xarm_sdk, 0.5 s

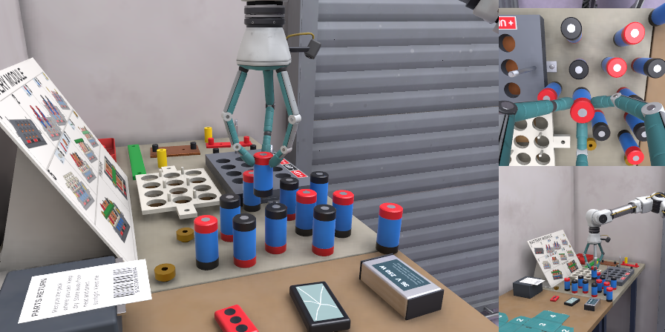R 630 -136 115, 1 0 -100, 34 94 0, 25, tips 0 -19 198, 17 10 198, -17 10 198. Base. Camera 739 512 320, -13 -94 -31, -99 13 -1
arm.set_servo_cartesian([629.6, -136.0, 115.4, 180.0, 0.3, 160.1])
arm.set_gripper_position(124)
arm.move_thumb(0.0, -18.7, 197.7)
arm.move_index(16.8, 10.0, 198.4)
arm.move_middle(-16.5, 9.7, 198.3)
base.move(0.0, 0.0, 0.0)

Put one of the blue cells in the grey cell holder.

arm.set_servo_cartesian([584.2, -233.2, 194.2, 180.0, 0.2, 160.1])
arm.set_gripper_position(51)
arm.move_thumb(0.0, 4.0, 189.5)
arm.move_index(-13.5, -8.2, 184.6)
arm.move_middle(13.5, -8.1, 184.5)
base.move(0.0, 0.2, 0.0)
